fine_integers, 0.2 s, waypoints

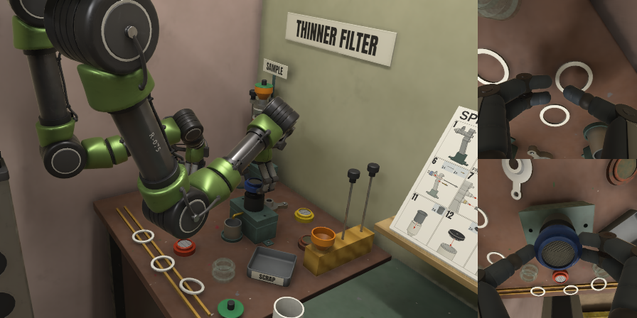R 526 -28 138, 0 0 -100, 0 -100 0, 50, tips 0 -34 132, 12 32 133, -12 34 133. L 491 243 31, 0 0 -100, 77 64 0, 13, tips 0 16 129, 12 -15 131, -12 -15 131. Base. Camera -112 -847 695, 52 74 -42, 83 -56 5
52551,-2843,13829,31413,-16,-33,5006,0,-3402,13170,1151,3245,13266,-1152,3383,13295,49083,24287,3088,-13270,-28423,-48,1326,0,1567,12933,1151,-1477,13078,-1151,-1461,13063,0,0,0

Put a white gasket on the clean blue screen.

52625,-2808,12912,31388,-14,600,3621,0,-2784,13032,1152,2888,13211,-1152,2856,13150,48911,24282,1619,-13150,-28481,-57,1366,0,1590,12944,1152,-1506,13093,-1152,-1477,13098,0,0,0
